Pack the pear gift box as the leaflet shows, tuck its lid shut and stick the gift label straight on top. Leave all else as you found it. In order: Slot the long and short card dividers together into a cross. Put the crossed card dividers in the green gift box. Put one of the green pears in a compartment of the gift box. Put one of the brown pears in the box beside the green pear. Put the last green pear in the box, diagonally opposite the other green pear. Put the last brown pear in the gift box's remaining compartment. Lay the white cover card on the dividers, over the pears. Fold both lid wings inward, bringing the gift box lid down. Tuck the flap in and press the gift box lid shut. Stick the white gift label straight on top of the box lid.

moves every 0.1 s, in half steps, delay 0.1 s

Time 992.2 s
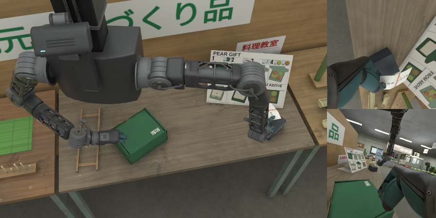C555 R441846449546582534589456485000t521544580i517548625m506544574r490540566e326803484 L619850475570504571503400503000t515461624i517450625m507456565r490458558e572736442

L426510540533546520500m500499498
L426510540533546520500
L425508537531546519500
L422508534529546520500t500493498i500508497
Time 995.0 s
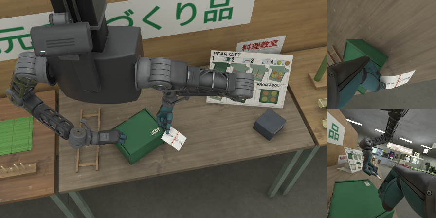C555 R441846449546582534589456485000t521544580i517548625m506544574r490540566e326803484 L488851461497549413543422455000t515461625i517450625m507455564r490457557e567765457

L397454537486530509500t501495498m500501503r500501502
L398452539486530509500
L405454538486528507500
L416460533489526506500t501494498i501505498
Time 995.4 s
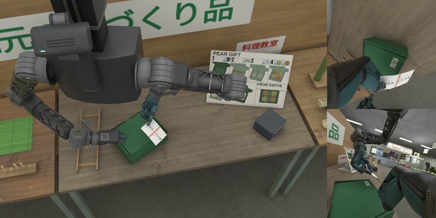C555 R441846449546582534589456486000t521544580i517548625m506544574r490540566e326803484 L466841468475539411539420454000t515461624i517449625m507456567r490458560e561775465

L442472522491518505500t501493498i501506498
L467484513496510505500t501494498i501505498
L490494504497504501500t501495499i501504499
L497500501
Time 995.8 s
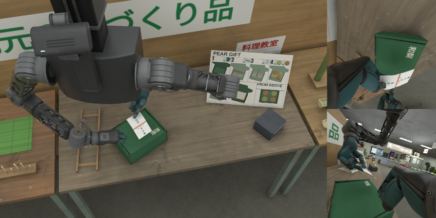C555 R441846449546582534589456485000t521544580i517548625m506544574r490540566e326803484 L455835472464534413536419454000t515460624i517449625m507456567r490458560e558779469

L500500500500500500500m500500501r500500501
hold
L500504500
L499522502499500502500
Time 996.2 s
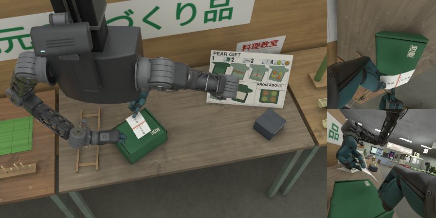C555 R441846449546582534589456485000t521544580i517548625m506544574r490540566e326803484 L455835472464534413536419454000t515461625i517449626m507456568r490458560e558779469

L499542504e490520494
L498554506499500502500
R502500501 L495554507499500502500
R512504507 L494548510
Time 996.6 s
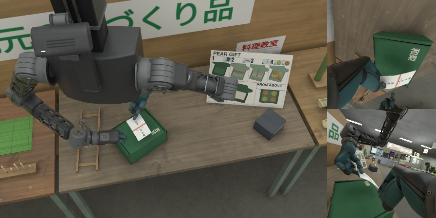C555 R441846449546582534589456486000t521544580i517548625m506544574r490540566e326803484 L455844473464532413537419454000t515461625i517449626m507456568r490458560e555783468

R525510514 L492540514499500502500
R541518523 L492534514
R552522531 L490532513
R558524534 L490532513
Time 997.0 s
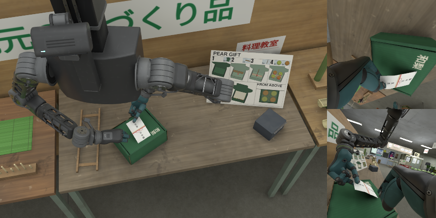C555 R446848451546582534589456486000t521544580i517548625m506544574r490540566e329805485 L453851475463531412538419455000t515461625i517449626m507456568r490458561e553786469

R556524533 L491530512
R549526528 L495520507
R540528524
R525530514500498500500
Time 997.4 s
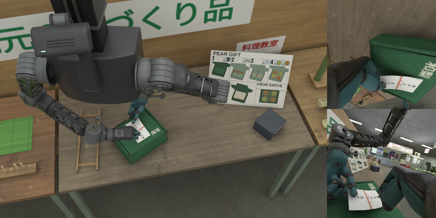C555 R458854459546582535589456486000t521544580i517548625m506544574r490540566e340809488 L451857477463531412538419455000t515461625i517449626m507456568r490458561e550789471

R512530507
R502532501498496499500 L498500499
R500532500
R501520498500498500500
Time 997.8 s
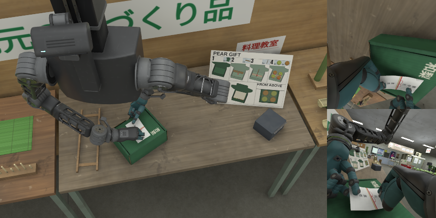C555 R460860460546582535589456488000t521544580i517548625m506544574r490540566e342810486 L451857477463532412538419455000t515461625i517449626m507456568r490458561e550789471

hold
hold
hold
hold
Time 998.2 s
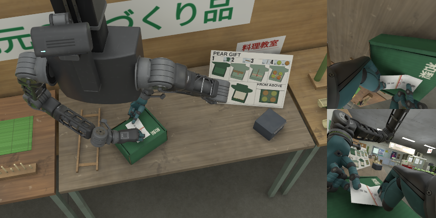C555 R460862460546582536589456488000t521544580i517548625m506544574r490540566e342810485 L451857477463532412538419455000t515461625i517449626m507456568r490458561e550789471

R500502500
hold
R500504500
R496504505
R491502512
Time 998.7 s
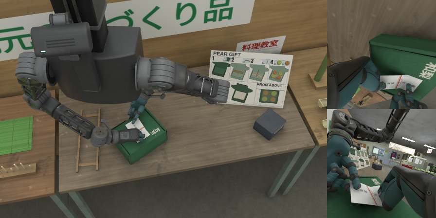C555 R460862460546582535589456488000t521544580i517548625m506544574r490540566e342810485 L451857477463532412538419455000t515461625i517449626m507456568r490458561e550789471

R486502518
R486502520
R486502520
R486502520
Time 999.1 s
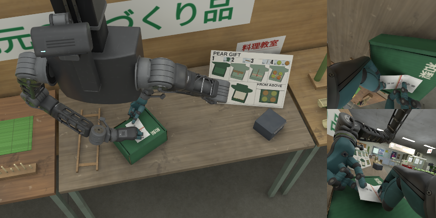C555 R457862464546582535589456488000t521544581i517550625m506544574r490540566e339808487 L451857477463532412538419455000t515461625i517449626m507456568r490458561e550789471

R489502517i501497499
hold
R495504507i501495498
Ri500496499
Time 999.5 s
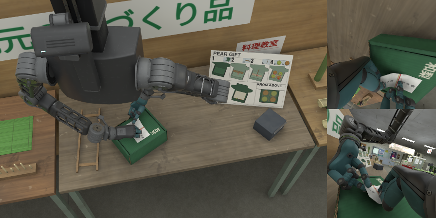C555 R456862465546582535589456488000t521544581i517551626m506544574r490540566e338807488 L452857477463532412538419455000t515461625i517449626m507456568r490458561e550789471

Ri501493498
R498504506i501491497
R497504507i501494498
R494506509i501493498 Lt500494498i500506498
